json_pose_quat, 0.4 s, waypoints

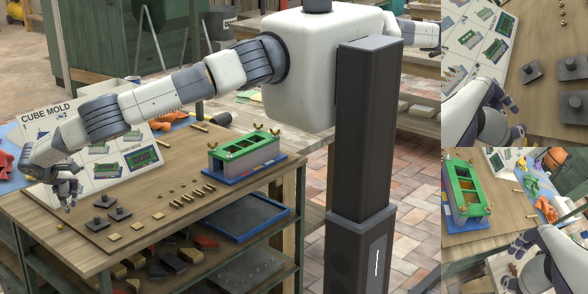R 398 -376 203, 0 0 -100, 74 67 0, 35, tips 15 22 125, 24 71 125, 6 72 125, -10 40 66, -22 39 60. L 523 501 60, 0 0 -100, -55 83 1, 9, tips 15 -30 124, 15 -64 126, 7 -43 74, -10 -40 66, -22 -39 59. Base. Camera -837 1092 861, 69 -59 -41, -67 -75 -4
{"right": {"position": [0.398, -0.376, 0.203], "rotation": [0.000, 0.403, 0.915, 0.000], "gripper": 0.035, "thumb": [0.015, 0.022, 0.125], "index": [0.024, 0.071, 0.125], "middle": [0.006, 0.072, 0.125], "ring": [-0.010, 0.040, 0.066], "little": [-0.022, 0.039, 0.060]}, "left": {"position": [0.523, 0.501, 0.060], "rotation": [0.001, 0.289, -0.957, -0.003], "gripper": 0.009, "thumb": [0.015, -0.030, 0.124], "index": [0.015, -0.064, 0.126], "middle": [0.007, -0.043, 0.074], "ring": [-0.010, -0.040, 0.066], "little": [-0.022, -0.039, 0.059]}, "base": [0.000, 0.000, 0.000]}

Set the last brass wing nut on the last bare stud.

{"right": {"ring": [-0.010, 0.040, 0.065], "little": [-0.021, 0.039, 0.060]}, "left": {"position": [0.522, 0.512, 0.055], "rotation": [-0.003, 0.543, -0.840, -0.002], "thumb": [0.015, -0.029, 0.124], "index": [0.015, -0.063, 0.125], "ring": [-0.010, -0.040, 0.065], "little": [-0.021, -0.039, 0.059]}}
